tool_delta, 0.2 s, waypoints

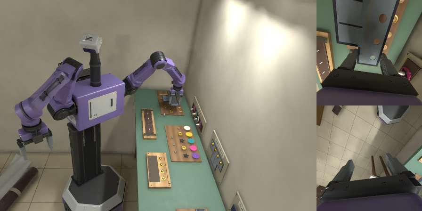R -413 763 720, 0 100 0, 72 0 69, 94. L 253 993 1572, 0 100 1, 99 0 11, 66. Base. Camera 1099, 7 55 83, 99 -12 0

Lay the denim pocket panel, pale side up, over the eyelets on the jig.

R500500500500500500500 L425499500500499500490 B500500500
